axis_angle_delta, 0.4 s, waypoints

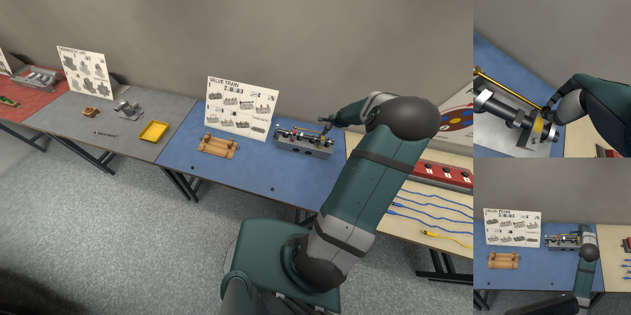R 693 -117 145, 0 0 -100, 98 -21 0, 2, tips 15 34 124, 16 58 125, 6 44 71. Base. Camera 8 191 780, 52 14 -84, 26 -97 0

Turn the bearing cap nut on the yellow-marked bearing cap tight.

position: 0.0 0.0 0.0; gripper: 0.7; thumb: -0.5 -0.3 -0.1; index: 0.4 0.3 0.0; middle: 0.0 0.0 -0.1
base: 0.0 0.0 0.0
